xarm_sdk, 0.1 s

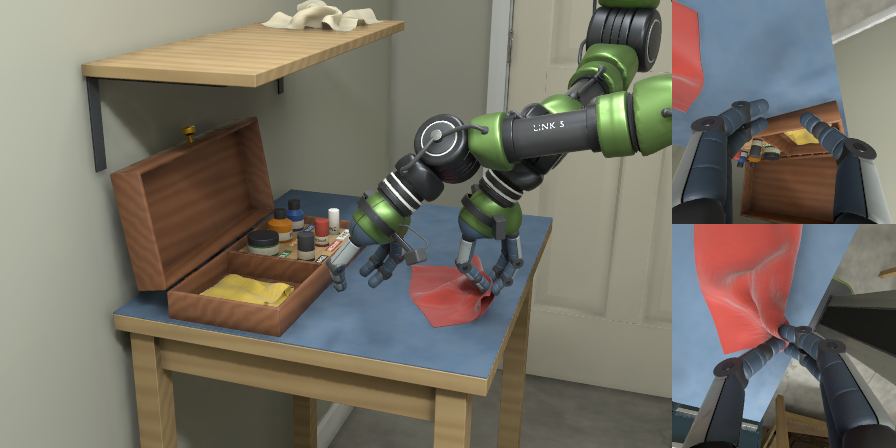R 241 91 58, -1 -22 -98, -88 -45 11, 0, tips 0 -7 145, 12 4 148, -12 6 147. L 414 201 86, 38 -27 -89, 58 82 0, 35, tips 0 27 145, 12 -25 147, -12 -25 147. Base. Camera 92 1270 559, 30 -90 -33, -95 -31 0
right.set_servo_cartesian([240.7, 91.3, 58.2, 173.6, -11.0, -61.7])
right.set_gripper_position(0)
right.move_thumb(0.0, -7.3, 145.3)
right.move_index(11.5, 3.7, 148.1)
right.move_middle(-11.5, 6.5, 147.3)
left.set_servo_cartesian([414.0, 200.7, 86.1, -179.8, 27.6, 144.8])
left.set_gripper_position(234)
left.move_thumb(0.0, 26.7, 145.4)
left.move_index(11.5, -24.9, 146.5)
left.move_middle(-11.5, -25.3, 147.0)
base.move(0.0, 0.0, 0.0)

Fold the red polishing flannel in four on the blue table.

right.set_servo_cartesian([243.8, 84.3, 75.8, 173.6, -10.5, -61.7])
right.move_thumb(0.0, 6.9, 138.2)
right.move_index(11.5, -10.4, 141.0)
right.move_middle(-11.5, -5.8, 141.2)
left.set_servo_cartesian([414.1, 200.8, 86.0, -179.8, 27.6, 144.8])
left.move_thumb(0.0, 26.1, 145.3)
left.move_index(11.5, -25.3, 146.6)
left.move_middle(-11.5, -25.4, 146.9)
